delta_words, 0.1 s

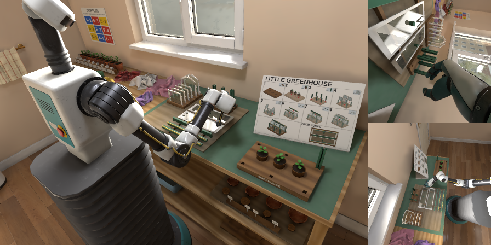R 163 649 1045, 64 53 55, -65 0 76, 29, tips 15 25 124, 24 68 125, 6 69 125, -10 41 66, -21 39 59. Base. Camera 1555, -7 58 81, 99 13 0

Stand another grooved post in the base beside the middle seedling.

R left 3 down 1 away 9 tipnear 1 open 1t500500500i500500500m500500500r500500500l499500499 B521538535
